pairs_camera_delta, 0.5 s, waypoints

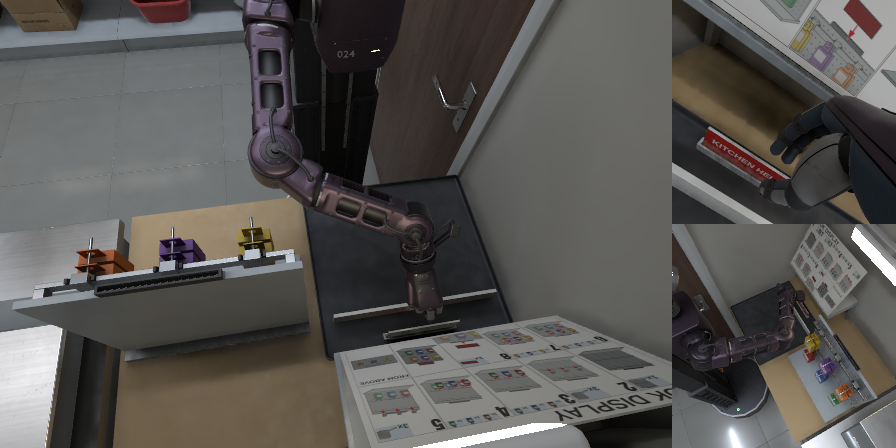R 187 157 782, 13 43 90, 17 88 -44, 22, tips 12 22 105, 20 56 105, 5 57 105, -8 34 56, -18 33 50. Base. Camera 1768, 4 -46 -89

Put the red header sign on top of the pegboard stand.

position x=+4 y=+68 z=+51 rotation rx=-0.5 ry=+0.0 rz=-0.2 thumb thumb_x=+0 thumb_y=+0 thumb_z=+0 index index_x=+0 index_y=+0 index_z=+0 middle middle_x=+0 middle_y=+0 middle_z=+0 ring ring_x=+0 ring_y=+0 ring_z=+0 little little_x=+0 little_y=+0 little_z=+0 | base forward=+0 left=+0 turn_left=+0.0
